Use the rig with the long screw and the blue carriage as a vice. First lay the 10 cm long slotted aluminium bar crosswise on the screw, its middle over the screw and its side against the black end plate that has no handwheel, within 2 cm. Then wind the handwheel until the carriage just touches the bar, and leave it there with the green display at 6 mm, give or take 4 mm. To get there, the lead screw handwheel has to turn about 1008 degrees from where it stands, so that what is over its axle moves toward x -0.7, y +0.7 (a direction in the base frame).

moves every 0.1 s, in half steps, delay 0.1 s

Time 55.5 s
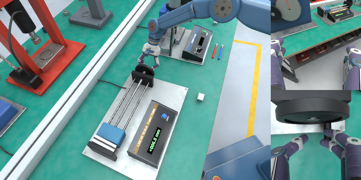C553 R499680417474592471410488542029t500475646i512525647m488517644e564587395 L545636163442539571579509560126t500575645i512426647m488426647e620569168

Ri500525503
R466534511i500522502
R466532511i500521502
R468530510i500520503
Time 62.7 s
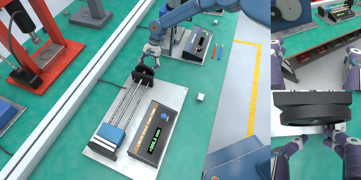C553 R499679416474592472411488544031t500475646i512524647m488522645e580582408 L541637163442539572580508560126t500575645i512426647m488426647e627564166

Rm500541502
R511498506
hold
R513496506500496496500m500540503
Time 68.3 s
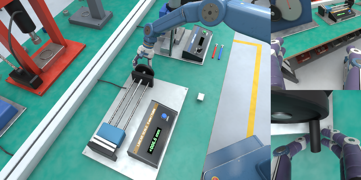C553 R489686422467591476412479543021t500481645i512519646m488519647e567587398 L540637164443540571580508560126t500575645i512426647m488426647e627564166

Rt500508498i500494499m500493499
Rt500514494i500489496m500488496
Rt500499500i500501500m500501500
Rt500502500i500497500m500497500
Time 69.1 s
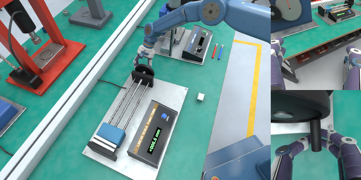C553 R490686422467591476412479543008t500487645i512513646m488512646e568587398 L540637164443540571580508560126t500575645i512426647m488426647e627564166

R501472502
R503468501
R503464503
R503460503
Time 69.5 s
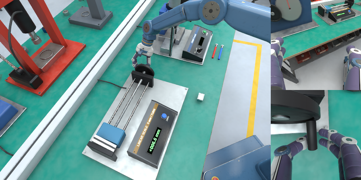C553 R487681423467591476412479543013t500484646i512514646m488514647e568585399 L540637164443540571580508560126t500575645i512426647m488426647e627564166

R507460502501500497500
R513462499500500496500t500502500
R518468495498502494500
R521470494497502493500t500504499
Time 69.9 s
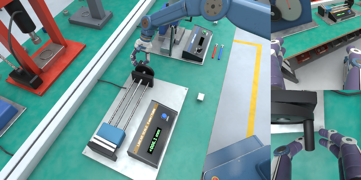C553 R487675423469592476411481542015t500481646i512514646m488514647e569583400 L540637164443540572580508560126t500575645i512426647m488426647e627564166

R527472492497500493500t500505498
R532474488496500491500t500506498
R539472485496502489500t500506498
R545470483495502487500
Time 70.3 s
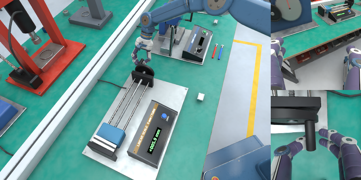C553 R490672421474593473411487543012t500485645i512514646m488514647e572580402 L540637164443540572580508560126t500575645i512426647m488426647e627564166

R551464483492500486500 L508496499
R555458481492500486500t500498501
R550458485494500485500
R544460487494500485500
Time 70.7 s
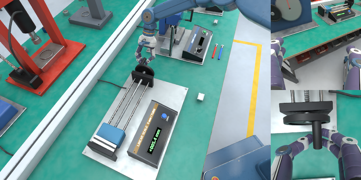C553 R497666418483593469410498544011t500487645i512516647m488514647e579578407 L540637164443540572580508560126t500575645i512426647m488426647e627564166

R536468488496500489500t500499500i500497499
R531476490495500491500i500496499
R529482493497500493500t500501499
R525486493499500496500m500497499
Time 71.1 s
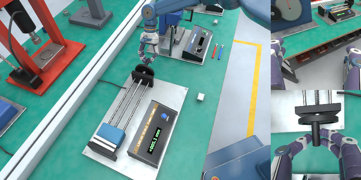C553 R501662417491593465410507543014t500484646i512514647m488516647e579578407 L540637164443540572580508560126t500575645i512426647m488426647e627564166

R523488493499500498500i500501500
Ri500501500m500496498
hold
hold
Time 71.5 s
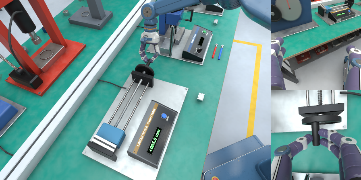C553 R502662416492593465410509543012t500485645i512514646m488515647e580578407 L540637164443540571580508560126t500575645i512426647m488426647e627564166

Rm500497499
Rt500491500i500509500m500507499
Rt500489500i500511500m500511499
Rm500512500
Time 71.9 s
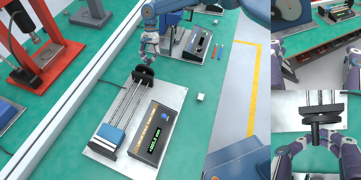C553 R502662416492593465410509543019t500481645i512517646m488516646e580578407 L540637164443540571580508560126t500575645i512426647m488426647e627564166

Rm500507501
hold
Rm500500501
R519484499
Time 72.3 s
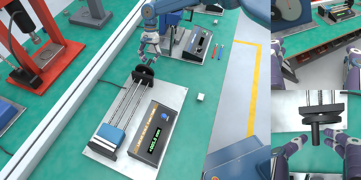C553 R502662416492593465410509543034t500474645i512525646m488526646e580578407 L540637164443540571580508560126t500575645i512426647m488426647e627564166

R517466500
R515444501
R518420502500500500500
R520406503
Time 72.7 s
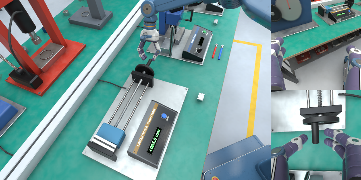C553 R502655417492593465410509543034t500474645i512525647m488525647e582576409 L540637164443540572580508560126t500575645i512426647m488426647e627564166

R523402504
R526408505
R526424505
R524446502
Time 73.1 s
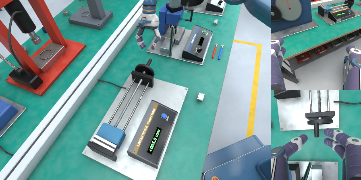C553 R502638418492593465410508543034t500474645i512525646m488525647e585573410 L540637164443540572580508560126t500575645i512426647m488426647e627564166

R523470498
hold
hold
hold
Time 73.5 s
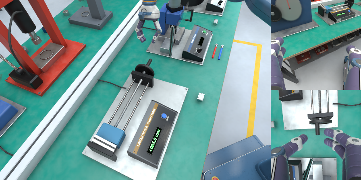C553 R502632419492593465410509543034t500474645i512525646m488525647e585571409 L540637164443540571580508560126t500575645i512426647m488426647e627564166

hold
hold
hold
hold
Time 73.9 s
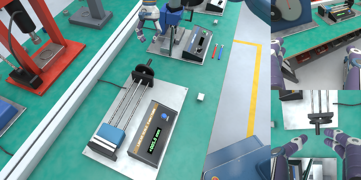C553 R502632419492593465410509543034t500474645i512525646m488525647e585571409 L540637164443540571580508560126t500575645i512426647m488426647e627564166

hold
hold
hold
hold
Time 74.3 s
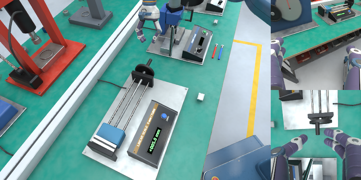C553 R502632419492593465410509543034t500474645i512525646m488525647e585571409 L540637164443540571580508560126t500575645i512426647m488426647e627564166

hold
hold
hold
hold
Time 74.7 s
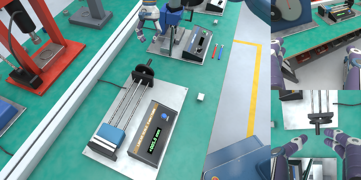C553 R502632419492593465410509543034t500474645i512525646m488525647e585571409 L540637164443540571580508560126t500575645i512426647m488426647e627564166

hold
hold
hold
hold
R523494498
hold
L508496499
done
